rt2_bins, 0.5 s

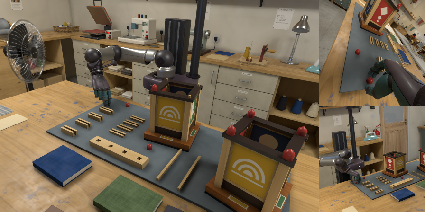R 463 -108 26, 0 0 -100, 49 87 0, 31, tips 15 24 124, 24 69 125, 6 70 125, -10 40 66, -21 39 59. Base. Camera 1188 608 493, -79 -44 -44, -50 86 5

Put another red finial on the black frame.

0 128 128 128 128 128 128 204 128 132 128 128 123 128 128 123 128 128 128 128 128 128 128 128 128 128
